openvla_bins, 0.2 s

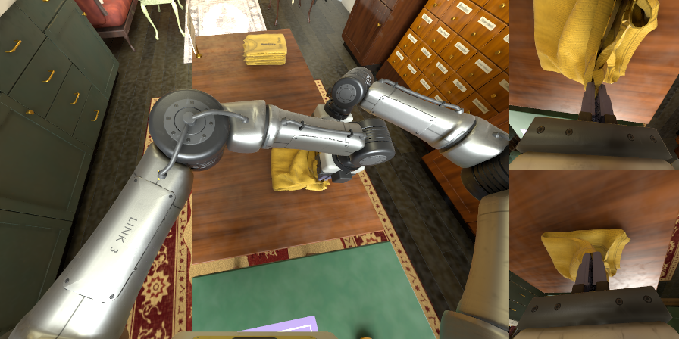R 211 -110 557, -14 50 85, 99 4 14, 3. L 200 11 497, -14 36 92, 99 4 14, 4. Base. Head 0 64. Camera 560, 0 -44 -90

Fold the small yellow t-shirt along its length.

139 136 143 128 127 129 0 138 135 143 129 125 129 0 128 128 128 128 128
